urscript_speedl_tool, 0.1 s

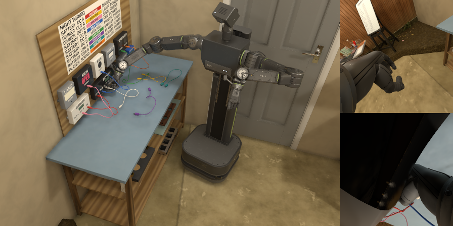R -418 1282 1813, -61 17 -78, 11 99 13, 0, tips 9 31 89, 15 48 92, 6 38 53, -8 36 47, -18 35 43. L 356 1058 1332, -14 99 3, 23 0 97, 12, tips 14 -22 91, 14 -57 91, 5 -36 62, -8 -34 56, -18 -33 50. Base. Camera 2120, 2 64 77, 100 -3 0

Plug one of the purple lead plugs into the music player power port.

speedl(in_tool([0.013, 0.002, -0.010, 0.00, 0.00, 0.00]), a=5) # right
rq_move(255) # right
set_thumb([0.000, 0.000, 0.000]) # right
set_index([0.000, 0.000, 0.000]) # right
set_middle([0.000, 0.000, 0.000]) # right
set_ring([0.000, 0.000, 0.000]) # right
set_little([0.000, 0.000, 0.000]) # right
speedl(in_tool([0.000, 0.000, 0.000, 0.00, 0.00, 0.00]), a=5) # left
rq_move(218) # left
set_thumb([0.000, 0.000, 0.000]) # left
set_index([0.000, 0.000, 0.000]) # left
set_middle([0.000, 0.000, 0.000]) # left
set_ring([0.000, 0.000, 0.000]) # left
set_little([0.000, 0.000, 0.000]) # left
set_base([0.000, 0.000, 0.00])
